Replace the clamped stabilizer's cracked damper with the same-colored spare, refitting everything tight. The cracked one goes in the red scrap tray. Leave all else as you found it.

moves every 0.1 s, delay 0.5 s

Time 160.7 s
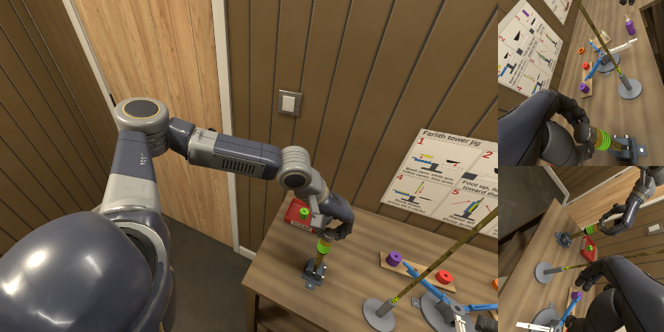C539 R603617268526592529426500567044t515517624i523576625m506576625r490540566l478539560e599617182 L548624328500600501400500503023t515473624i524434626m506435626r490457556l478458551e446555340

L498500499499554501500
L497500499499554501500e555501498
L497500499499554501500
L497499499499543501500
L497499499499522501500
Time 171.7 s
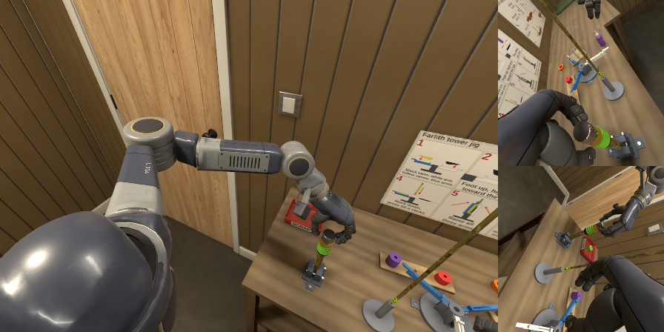C539 R603618268526592529426500567044t515517624i523576625m506576625r490540566l478539560e598618182 L548626328500600501402500519038t514480624i524427625m506426625r490460562l479461558e446564341

L500499500500454500500e541500504
L500499499500450500500
L500499499501448500500e558502498
L500500499500447501500
L499500500500447501500e556501488
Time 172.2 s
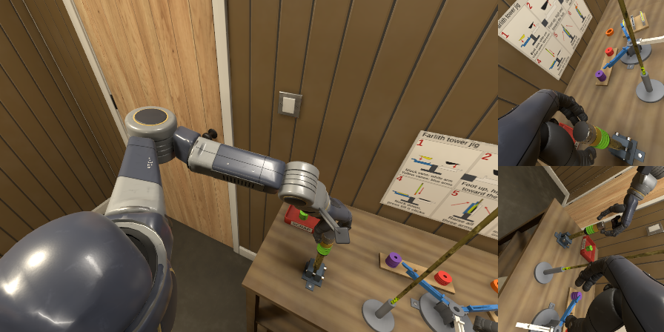C539 R603618268526592529426500567044t515517624i523576625m506576625r490540566l478539560e599618182 L548626328499600500410499456038t515480624i524427625m506427625r490460565l478461560e451560341

L498501499500448502500e551481483
L498500499500448502500e545468479
L498498499500455500500e534472480
L499498499500476500500
L498499500500493500500
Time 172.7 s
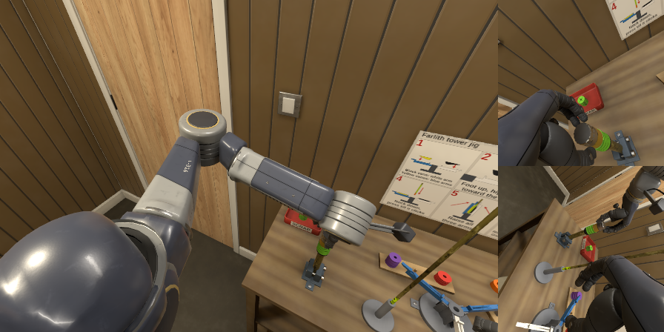C539 R603619268526592529426500567044t515517624i523576625m506576625r490540566l478539560e598618182 L548625328501600500482500402038t515480624i524427625m506427625r490460566l478461560e477563341

L498500500
hold
Lt500496500i500505500m500504500
hold
Lt500496500m500504500
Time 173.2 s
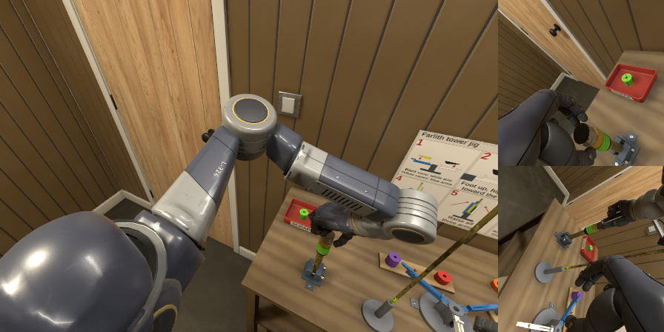C539 R603618268526592529426500567044t515517624i523576625m506576625r490540566l478539560e598618182 L548625328500600500559501419038t515480624i524427625m506427625r490460566l478461560e496552333

Lt500496500i500505500m500504500
Li500505500m500504500
Lt500501500i500505500m500504500
Li500499500m500505500
Li500499500m500502500
